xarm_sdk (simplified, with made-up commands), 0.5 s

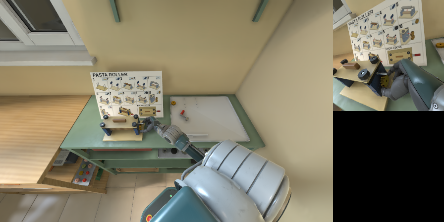R 476 -162 48, 51 65 -56, 79 -62 0, 24, tips 14 20 124, 16 74 125, 6 44 72, -10 40 63, -22 40 56. Base. Head -39 50. Camera 111 -51 619, 50 -40 -77, -63 -78 0
arm.set_servo_cartesian([475.5, -161.8, 47.6, 180.0, -56.0, 51.9])
arm.set_gripper_position(213)
arm.move_thumb(14.4, 19.6, 124.3)
arm.move_index(15.6, 73.5, 125.4)
arm.move_middle(6.3, 43.7, 72.4)
arm.move_ring(-9.9, 40.0, 63.3)
arm.move_little(-21.8, 39.6, 55.7)
base.move(0.0, 0.0, 0.0)
head.move(-39.0, 50.1)

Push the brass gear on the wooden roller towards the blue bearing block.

arm.set_servo_cartesian([466.5, -171.7, 51.2, 180.1, -56.1, 51.3])
arm.set_gripper_position(31)
arm.move_thumb(15.5, 33.3, 124.3)
arm.move_index(15.9, 59.5, 125.6)
arm.move_middle(6.3, 43.2, 74.4)
arm.move_ring(-9.9, 40.0, 66.3)
arm.move_little(-20.9, 38.9, 60.1)
base.move(0.0, -0.1, 0.0)
